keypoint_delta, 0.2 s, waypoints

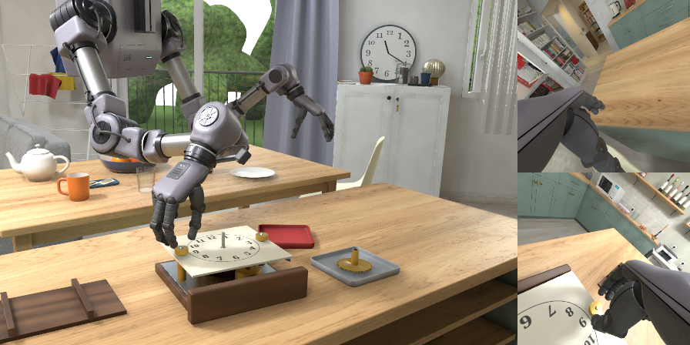R -134 339 898, 0 100 0, -67 0 -74, 33, tips 15 23 124, 23 71 125, 5 71 125, -11 40 66, -27 38 60. L 179 276 1679, 0 100 0, -95 0 30, 96, tips 15 12 123, 26 -105 124, 5 -106 125, -16 -106 122, -40 -102 103. Base. Camera 1301, 1 23 97, 100 -2 0

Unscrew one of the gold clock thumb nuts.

R500504500504500502498500496t500500500i500500500m500500500r500500500l500499500 L500500500 B500500500
